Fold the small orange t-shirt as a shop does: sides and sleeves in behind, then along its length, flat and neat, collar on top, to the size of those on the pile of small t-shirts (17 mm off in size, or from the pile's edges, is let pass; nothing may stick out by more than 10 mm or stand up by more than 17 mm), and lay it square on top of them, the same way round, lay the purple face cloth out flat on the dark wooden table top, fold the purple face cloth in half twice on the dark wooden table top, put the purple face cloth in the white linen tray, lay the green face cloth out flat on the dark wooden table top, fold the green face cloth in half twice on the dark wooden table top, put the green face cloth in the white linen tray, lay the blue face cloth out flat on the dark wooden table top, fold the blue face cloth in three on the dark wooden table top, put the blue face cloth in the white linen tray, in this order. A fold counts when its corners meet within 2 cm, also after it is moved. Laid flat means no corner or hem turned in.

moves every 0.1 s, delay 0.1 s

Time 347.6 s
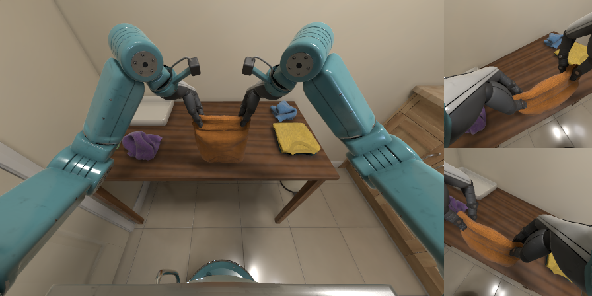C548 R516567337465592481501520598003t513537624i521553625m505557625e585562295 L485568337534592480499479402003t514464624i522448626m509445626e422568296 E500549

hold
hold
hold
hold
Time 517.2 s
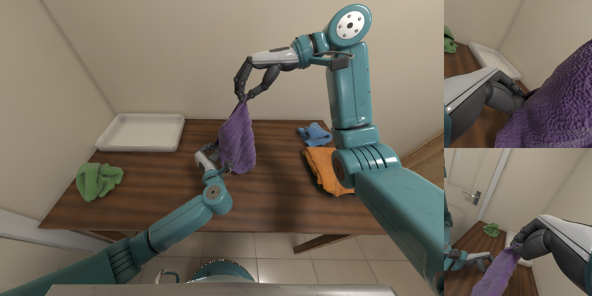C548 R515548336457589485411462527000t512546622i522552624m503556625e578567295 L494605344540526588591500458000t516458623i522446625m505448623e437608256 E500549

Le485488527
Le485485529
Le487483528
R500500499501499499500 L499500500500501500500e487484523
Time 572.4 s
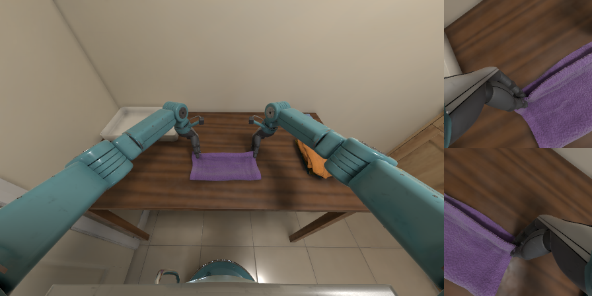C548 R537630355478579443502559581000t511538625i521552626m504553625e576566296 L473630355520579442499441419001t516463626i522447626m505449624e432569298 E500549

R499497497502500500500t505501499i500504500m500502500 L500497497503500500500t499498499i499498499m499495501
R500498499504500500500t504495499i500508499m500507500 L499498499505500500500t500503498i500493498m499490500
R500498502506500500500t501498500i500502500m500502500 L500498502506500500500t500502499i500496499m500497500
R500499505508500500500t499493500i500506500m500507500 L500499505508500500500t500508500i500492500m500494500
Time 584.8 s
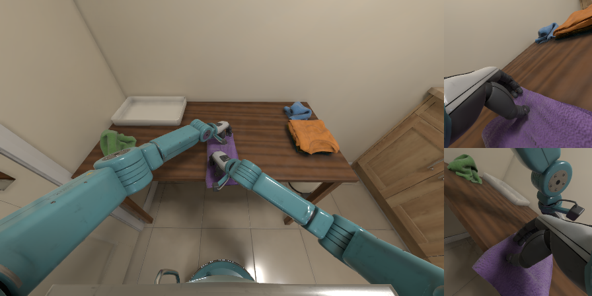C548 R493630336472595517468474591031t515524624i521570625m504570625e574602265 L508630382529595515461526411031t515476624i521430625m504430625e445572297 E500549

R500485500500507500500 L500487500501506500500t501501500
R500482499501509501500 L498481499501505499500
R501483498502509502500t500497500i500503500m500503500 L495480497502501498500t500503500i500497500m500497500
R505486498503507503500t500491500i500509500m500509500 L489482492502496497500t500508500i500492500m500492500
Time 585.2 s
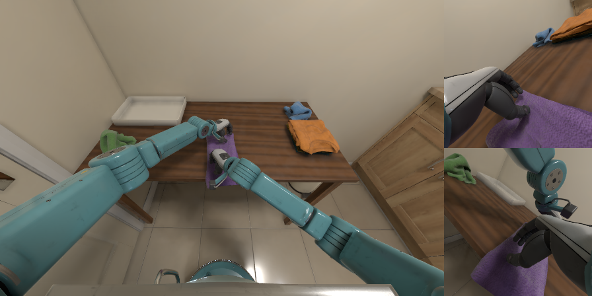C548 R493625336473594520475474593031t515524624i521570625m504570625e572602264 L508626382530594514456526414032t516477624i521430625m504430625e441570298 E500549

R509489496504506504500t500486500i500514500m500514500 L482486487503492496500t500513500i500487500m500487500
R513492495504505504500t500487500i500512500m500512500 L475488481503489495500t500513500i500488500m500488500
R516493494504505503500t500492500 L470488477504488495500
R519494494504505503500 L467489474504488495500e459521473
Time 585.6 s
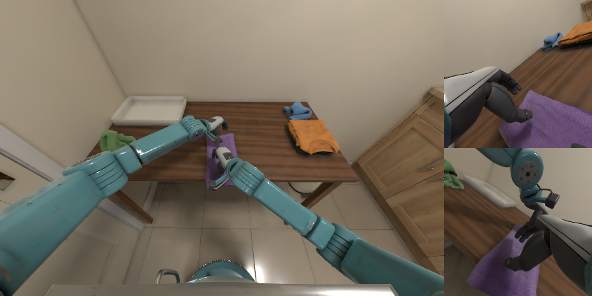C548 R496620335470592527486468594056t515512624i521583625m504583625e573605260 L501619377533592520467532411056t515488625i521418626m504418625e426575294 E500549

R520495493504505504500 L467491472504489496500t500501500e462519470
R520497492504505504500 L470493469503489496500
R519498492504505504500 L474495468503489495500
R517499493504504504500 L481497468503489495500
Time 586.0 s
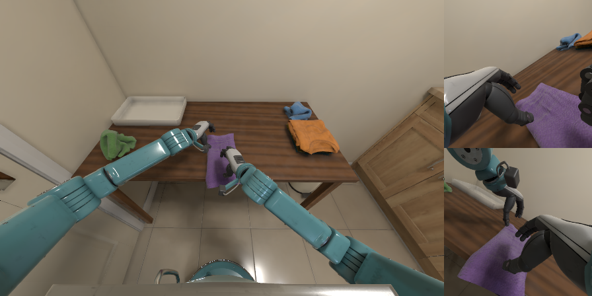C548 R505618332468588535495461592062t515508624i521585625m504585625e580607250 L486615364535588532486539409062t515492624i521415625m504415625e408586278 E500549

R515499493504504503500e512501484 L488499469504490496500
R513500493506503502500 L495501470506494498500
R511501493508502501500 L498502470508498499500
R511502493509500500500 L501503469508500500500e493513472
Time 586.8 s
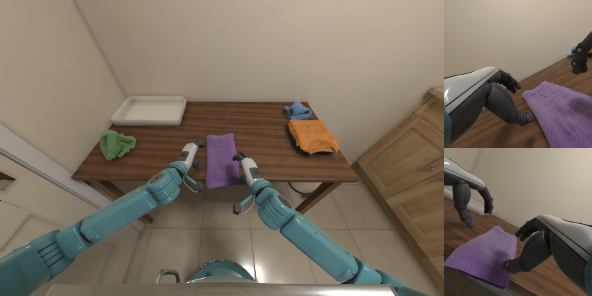C548 R515618327466577554501443582062t515508624i521585625m504585625e588607234 L481616339535577553499557418062t515492625i521415625m504415625e402599251 E500549

R508505492509500500500 L507510465509500500500e504512465
R506505493507500500500 L506509471507500500500
R504504495505500500500 L506508479505500501500
L504505489
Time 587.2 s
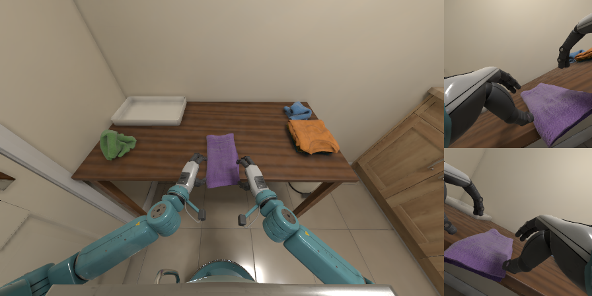C548 R518620324466571562501434575062t515508624i521585625m504585625e588607225 L484619326535571561499566425062t515492625i521415625m504415625e404603239 E500549

L501502496501500500500
hold
R500500500
hold
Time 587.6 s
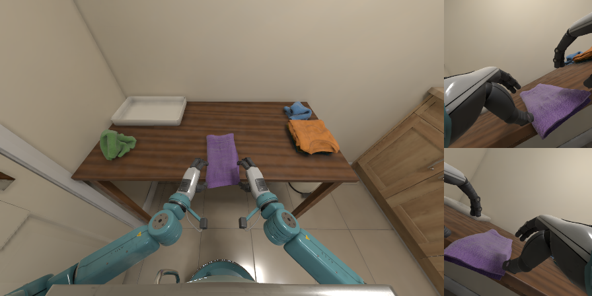C548 R518620323466570563501433574062t515508624i521585625m504585625e587607225 L484620324535570563499567426062t515492625i521415625m504415625e404604238 E500549

R500502499501500500500t500497500i500503500m500503500 L501501499501500500500t500503500i500497500m500497500
R499504496503500500500 L503504495502500500500
R498508493504500500500e492502486 L506508491504501500500t500502500
R497512492506500500500e486503480 L508511488506501500500
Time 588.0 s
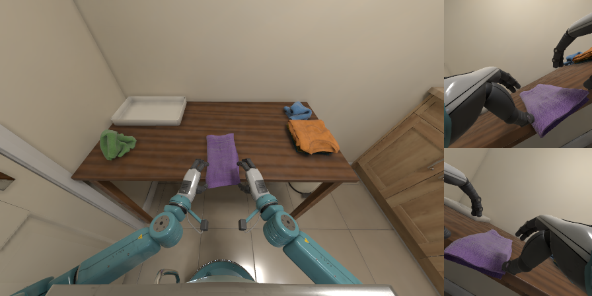C548 R518621322466568565501431573067t515506624i521588625m504588625e586608223 L485621322535568564499569427067t515494625i521412625m504412625e405604237 E500549

R497514493507500500500e479503476 L507514488507501499500
R496516494508500500500e477503478 L506515490507501499500
R496519496507500500500e485502489 L504518494507500499500
R496521498506499500500e498502503 L504520498507500500500
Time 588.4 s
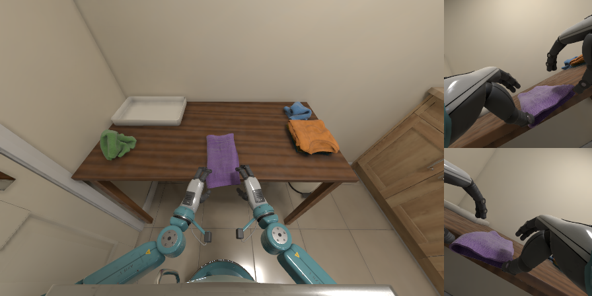C548 R516628320466560572501424565068t515506624i521588625m504588625e578609214 L488628318537560571499576435067t515494625i521412625m504412625e409606231 E500549

R497521501506499500500e507501515 L502521500506500500500
R498519503506500500500 L501520501506500500500
R497515506505500501500 L501515505505500500500
R497509511 L501508511
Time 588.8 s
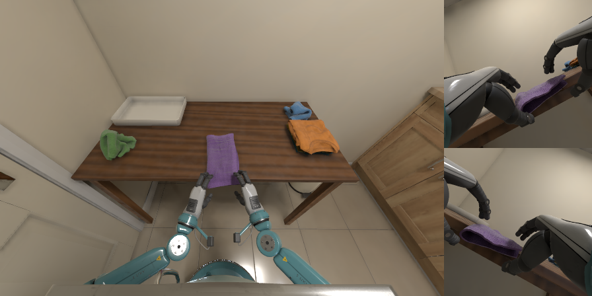C548 R515636321466554577501419558068t515506624i521588625m504588625e580610221 L489636319537554576499582442067t515494625i521412625m504412625e412608233 E500549

R497505514501500500500 L500502515501500500500
R497504513 L500500515
R499506509 L500500511
R500509505
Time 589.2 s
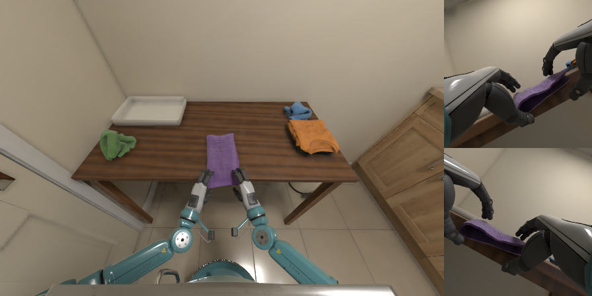C548 R514637326466553577501418557068t515506624i521588625m504588625e579610225 L489636324537553576499582443067t515494625i521412625m504412625e413608236 E500549

R500508501 L500501501
R500504500 L500501500
hold
hold
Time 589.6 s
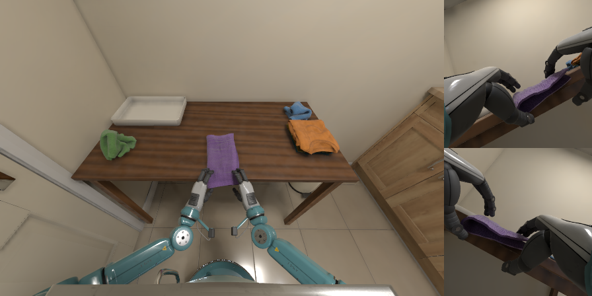C548 R514640327466553577501418557068t515506624i521588625m504589625e578610227 L489637325537553576499582443067t515494625i521412625m504412625e414608237 E500549

hold
R500500498m500499500
R500500496
R500500494
R500500494
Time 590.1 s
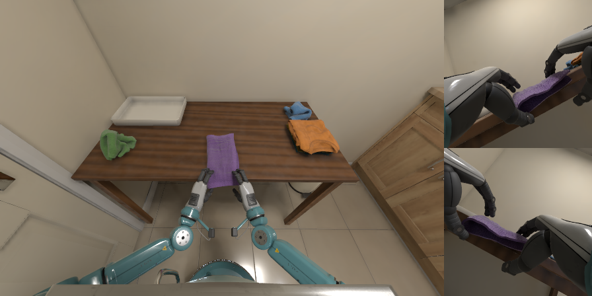C548 R514640325466554577501418557068t515505624i521588625m504589625e579610226 L489636325537553576499582443067t515494625i521412625m504412625e414608237 E500549

R500501494
R500501495
R500500497m501499500
hold
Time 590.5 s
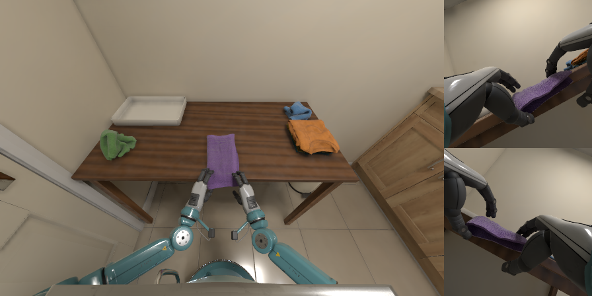C548 R514640323466554577501418557068t515505624i521588625m504589625e579610225 L489636325537553576499582443067t515494625i521412625m504412625e414608237 E500549

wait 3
R500497505500499500500t500496500i500504500m500503499 L500504502t500504500i500496500m500496500
R500494510m499503499 L500507506
R500493514t500497500m499503500 L500503511
R500494514t500503500i500496500m500497500 L500498513t500497500i500503500m500503500
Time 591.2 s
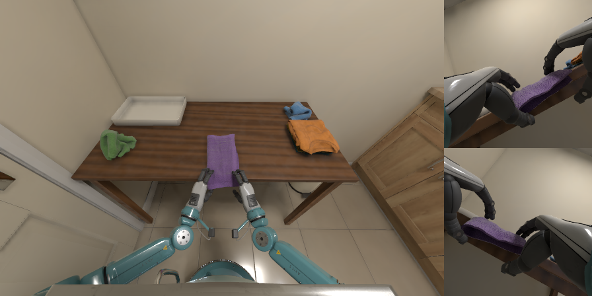C548 R514639325465554577500418557073t515503624i521591625m505590625e579610226 L489638326537553576499582443073t515497625i521409626m504409625e414608238 E500549

R500493510t500505500i500496500m500498500 L500493509i500502500m500502500
R500491503t500502500i500498500m500498500 L500491503t500490500i500506500m500504500
R500490498t500505500i500495500m500495500 L500490498t501483499i500511500m500506499
R500491496t500507500i500495500m500492500 L500490497t501483499i500511500m500507500
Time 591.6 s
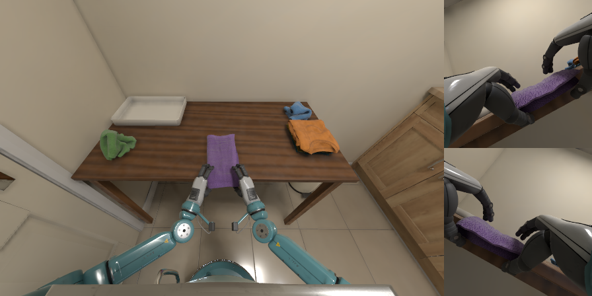C548 R514635329465554577500418557068t515505624i521588625m504589625e579610227 L489635329537553576499582443063t515491625i521413626m504412625e414608239 E500549

R501492497t500509500i500495500m500495500 L500491497t500501500i500501500m500503500
R500493497t500506500i500493500m500494500e498500493 L500494497t499502501i500502500m500506501
R500496497t500508500i500493500e498500494 L500496496t499499500i500505500
R500497497t500505500i500493500m500493500e499500496 L500498496i500508500m500507500
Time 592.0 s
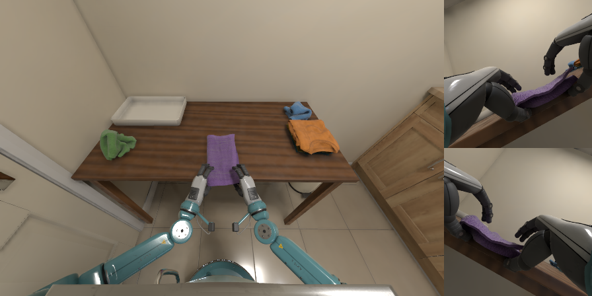C548 R514632328465554577500418557051t515514624i521580625m504581625e578610224 L489632328537553576499582443050t515484625i521420626m504419625e413608238 E500549

R500500497t500509500i500495500m500490500e501500498 L500500497t500496500m500505500
R500501497t500505500i500493500m500489500e501500498 L500501497t500494500i500506500m500508500
R500502497t500509500i500490500m500490500e501500499 L500502497t500491500i500506500m500511500
R500503497t500505500i500493500m500495500e501500499 L500502497t500494500i500508500m500507500
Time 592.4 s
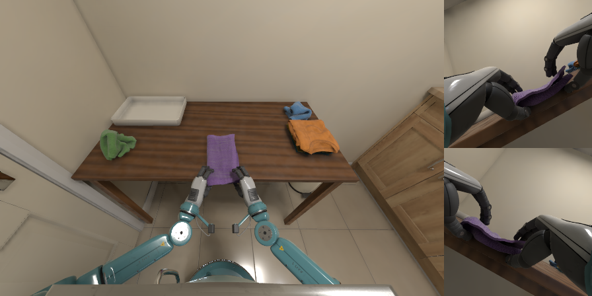C548 R514632326465554577500418557033t515522625i521572625m504569625e579610223 L489632327537553576499582443034t515478625i521429626m504428626e413608237 E500549

R500503497t500509500i500495500m500496500e501499500 L500503497t500495500m500506500
R500503497i500495500m500496500e501499500 L500503497t500494500i500506500m500506500
R500503497i500495500m500496500e501500500 L500503498t500496500i500506500
R500504498t500505500i500495500m500495500e501500500 L500504498t500496500i500506500m500506500
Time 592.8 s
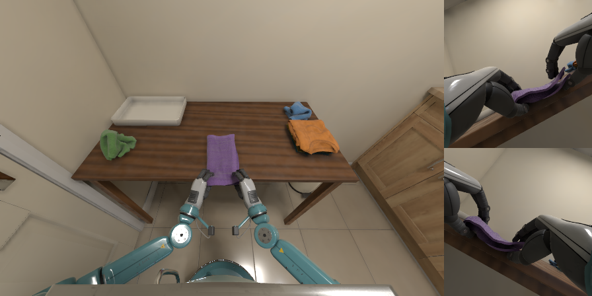C548 R514633325465554577500418557019t515530625i521565626m504564625e579610223 L489633326537553576499582443021t515471625i521436626m504435626e413608236 E500549

Rt500505500i500495500m500496500e501500500 Lt500495500i500505500m500505500
Rt500504499i500497499m500499500
Rt501511497i499492498m500496499 Lt500492498i500507498m500504498
Rt501517494i499488496m500494498 Lt501485495i499512496m501507497
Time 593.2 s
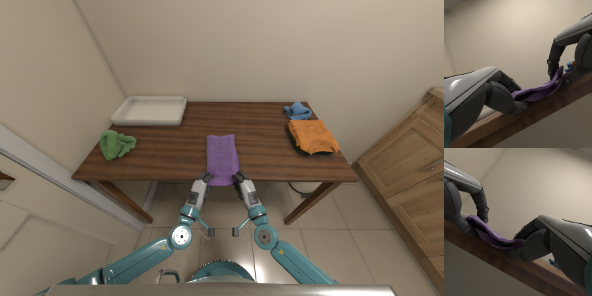C548 R514634325465554577500418557008t516536624i521558625m504560625e579610223 L489634325537553576499582443010t515466625i521442626m504441626e413608236 E500549

R500500499t502517493i499488496m500493497 Lt502480492i499515494m501509496
Rt501517493 Lt502482493
Rm500494498 L500501499
R500501500
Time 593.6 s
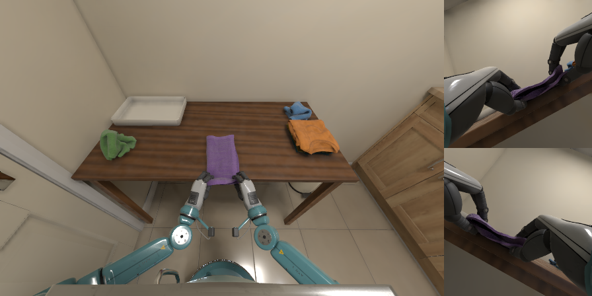C548 R514634324465554577500418557003t516539623i520557625m504557625e579610223 L489634325537553576499582443005t515463624i521444626m505443625e413608236 E500549

hold
Ri500488496
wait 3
R500496502497500500500t501517493 L500496501497500500500
R500491503494500500500 L499491502494500500500
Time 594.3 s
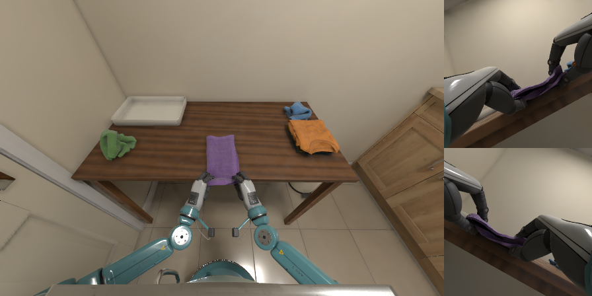C548 R514634325465554577500418558002t516539623i522556625m504557625e579610223 L489634325537554576499582443005t515463624i521444626m505443625e413608236 E500549

R499488503492500501500 L499487503492500500500
R500485503492501501500m501495498e483502485 L499485504491500500500
R500483504492501501500e494501497 L499484505491500500500
R500482506490500500500e515498517 L499484506489500499500
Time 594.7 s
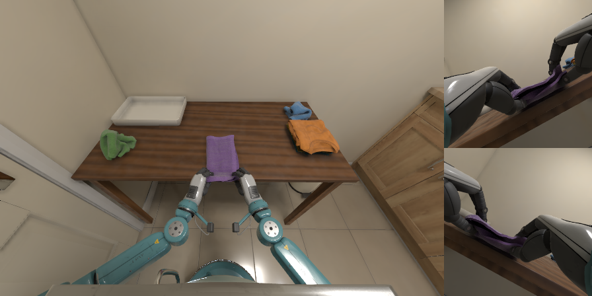C548 R514629326465561571502425566002t516539624i522556625m504556625e573611217 L489629326537562569499574433004t515463624i521444626m505444625e412608234 E500549

R499483508488499500500t501518493e528496533 L499483507488500499500
R499485509486499499500 L500484508487500500500
R499487509485500499500 L500486508486501501500
R499488509485500500500i499488495m500495498 L500487509486501500500
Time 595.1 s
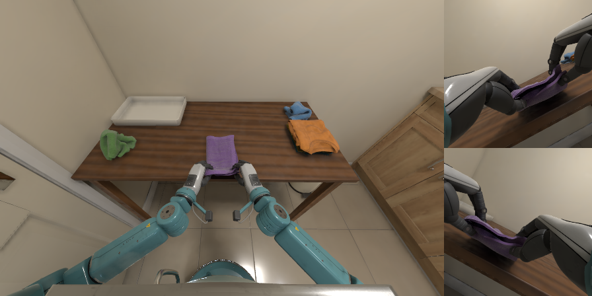C548 R514622329465573559501438578002t516539624i522556625m505556625e581609228 L488622328537573557500562422004t515463624i521444625m505445625e409606240 E500549

R499489510486500500500 L499488510486500500500
R499489511486500500500 L499489510486500500500
R499490511486499500500 L499490510486500500500
R499491511487499500500 L499491511486500500500
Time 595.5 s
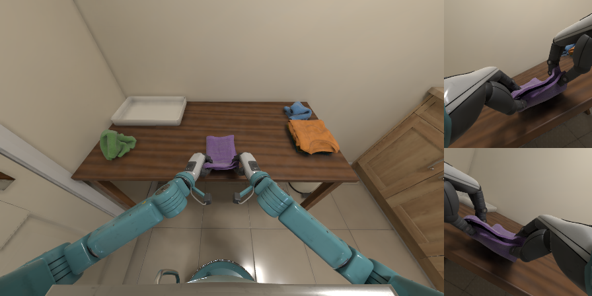C548 R513617333465584541501457590002t516538624i522555625m505555625e585606246 L488618332537584540499543410004t515463624i521444625m505445624e407601254 E500549

R499491512487500500500 L500491512486500500500t502482493
R499492513486500500500 L500492512486500500500
R500493514486500500500 L499493512486500500500
R500494514487500500500 L499494513487500500500
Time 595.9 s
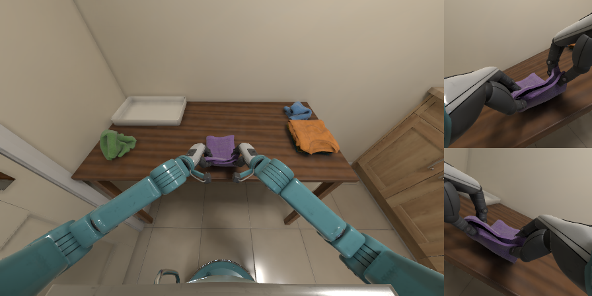C548 R513614337464590524501475597002t516538624i522555625m505555624e583603258 L488614337536590522499524403004t515463624i521444625m505445624e409597265 E500549

R499495513487500500500e494488527 L499495513487500500500
R500496511489500500500 L500496511489500500500
R500497508493500500500 L500497508493500500500
R500499504496500500500 L500499504497500500500
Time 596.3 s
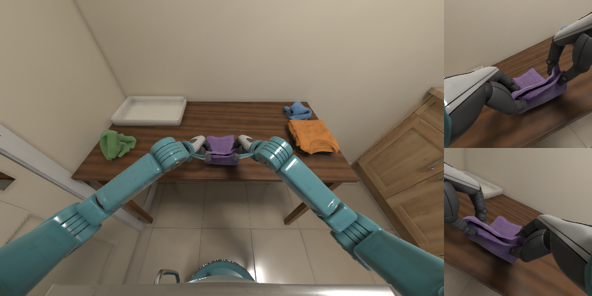C548 R513613341464593510501490600001t515538624i522554625m505555624e581599267 L488613341536593508499509400004t515463624i521445625m505445624e412593272 E500549

hold
hold
hold
R500500500 B506500500
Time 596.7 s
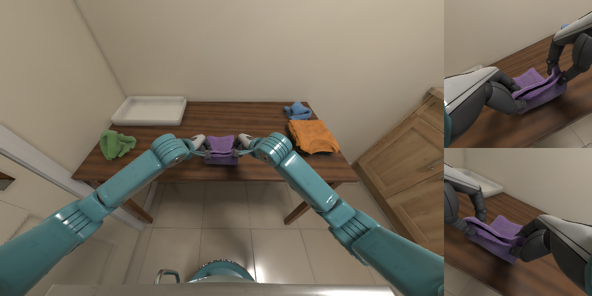C548 R513613342464593508501492600001t515538624i522554625m505555624e581598267 L488613341536593508499509400004t515463624i521445625m505445624e412593273 E500549

B519501500
L500501502499500500500 B534501500
B544502500
B546502500
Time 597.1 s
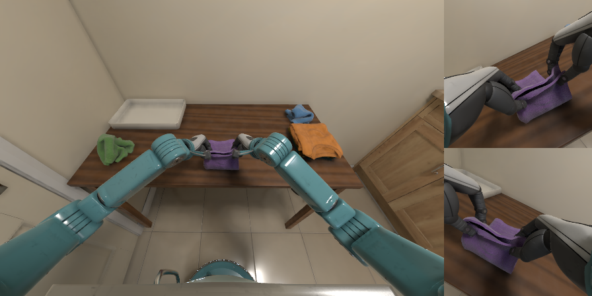C548 R513613342464593508501491600001t515538624i522554625m505555624e581598265 L488613341536593507499508400004t515463624i521445625m505445624e412593271 E500549

B539501499
B524501499
hold
hold
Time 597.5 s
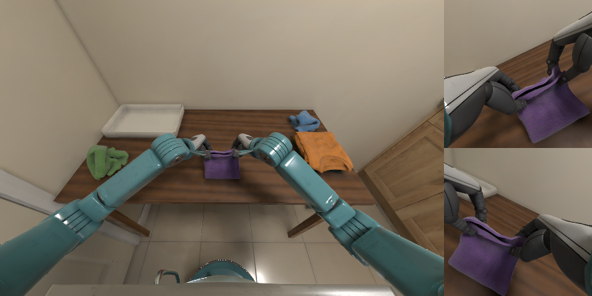C548 R513613341464593508501492600001t515538624i522554625m505555624e581598267 L488613341536593507499508400004t515463624i521445625m505445624e412593272 E500549

hold
hold
hold
hold
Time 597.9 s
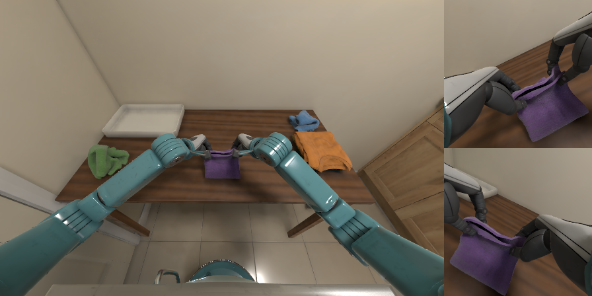C548 R513613342464593508501492600001t515538624i522554625m505555624e581598267 L488613341536593507499508400004t515463624i521445625m505445624e412593273 E500549

hold
hold
R500501503497500500500 L500501502497500500500
R500501505494500500500 L499501504494500500500
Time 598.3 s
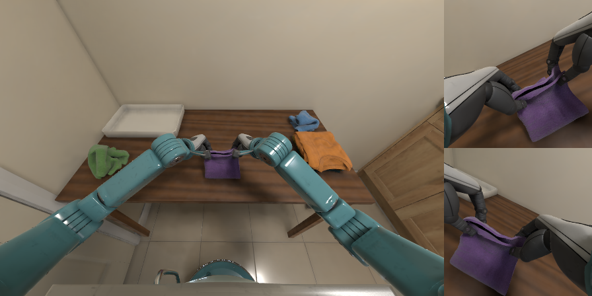C548 R513613342464593507501493600001t515538624i522554625m505555624e580598268 L488613341536593506499507400004t515463624i521445625m505445624e413593273 E500549

R499502508491500500500 L499502507491500500500
R499503510488500500500 L499503509488500500500
R499504511487500500500 L499504510487500500500
R500505512487500500500 L499505509487500500500
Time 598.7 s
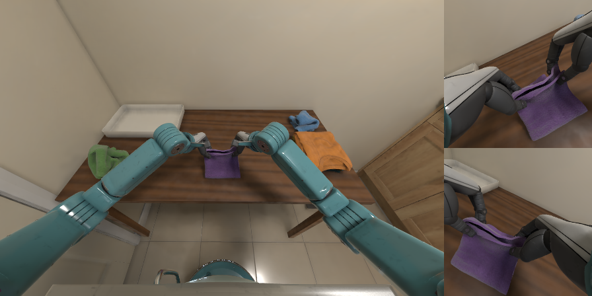C548 R513614345464593492501509600001t515538624i522554624m505555624e577595274 L488614344536593491499491400004t515463624i521445625m505445624e416590279 E500549

R499506511487500500500 L499506509487500500500
R499506511487500500500 L499506509487500500500i499513495
R499507511487499500500 L499506510487500501500
R500508510487500500500 L499507509487500501500
